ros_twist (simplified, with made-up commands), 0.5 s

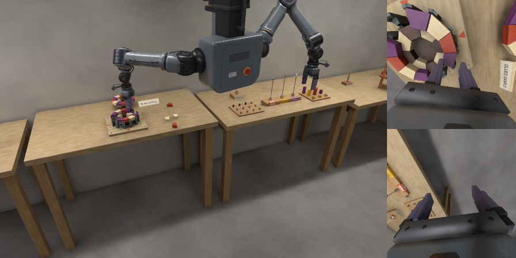R -111 -576 1107, 0 0 -100, -94 34 0, 94. L 526 425 965, 0 0 -100, 76 -65 0, 39. Base. Camera -1149 908 1782, 74 -44 -51, -52 -86 -2

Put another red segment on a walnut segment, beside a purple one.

right_twist: {linear: {x: 0.000, y: 0.000, z: 0.000}, angular: {x: 0.00, y: 0.00, z: 0.00}}
right_gripper: {position: 0.094}
left_twist: {linear: {x: 0.024, y: -0.224, z: 0.008}, angular: {x: 0.00, y: 0.00, z: 0.05}}
left_gripper: {position: 0.046}
cmd_vel: {linear: {x: 0.000, y: 0.000}, angular: {z: 0.000}}
